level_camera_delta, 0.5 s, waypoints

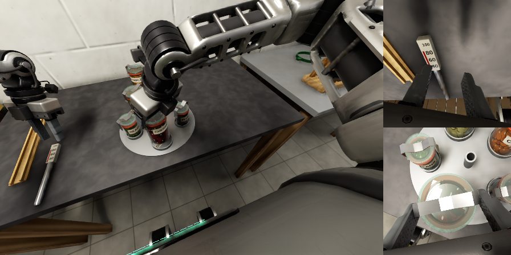R -109 274 264, -34 91 25, 60 0 80, 81. L -447 347 239, -3 92 -39, 100 0 -8, 42. Base. Head -20 52. Camera 423, 0 78 62, 100 0 0

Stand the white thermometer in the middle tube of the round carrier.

R500498500500500500490 L462514485482453498500 B500500500
